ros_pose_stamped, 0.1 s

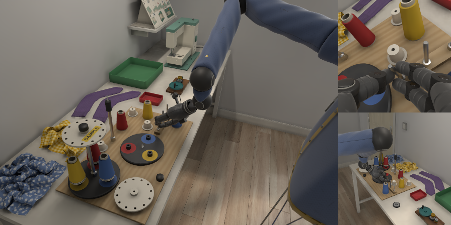R 735 -3 828, 70 9 -70, -25 -90 -36, 0, tips 0 -11 176, 15 10 179, -15 7 177. Base. Camera 223 684 1503, 45 -67 -58, -81 -58 4
pose: {position: {x: 0.7352, y: -0.0029, z: 0.8284}, orientation: {x: -0.904, y: 0.186, z: -0.365, w: 0.123}}
gripper: {position: 0.0000}
thumb: {thumb_x: 0.0000, thumb_y: -0.0112, thumb_z: 0.1760}
index: {index_x: 0.0152, index_y: 0.0104, index_z: 0.1786}
middle: {middle_x: -0.0152, middle_y: 0.0069, middle_z: 0.1771}
base: {forward: 0.0000, left: 0.0000, turn_left: 0.000}

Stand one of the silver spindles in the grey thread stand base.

pose: {position: {x: 0.7361, y: -0.0027, z: 0.8392}, orientation: {x: -0.904, y: 0.186, z: -0.365, w: 0.123}}
thumb: {thumb_x: 0.0000, thumb_y: -0.0038, thumb_z: 0.1727}
index: {index_x: 0.0152, index_y: 0.0025, index_z: 0.1750}
middle: {middle_x: -0.0152, middle_y: 0.0029, middle_z: 0.1749}
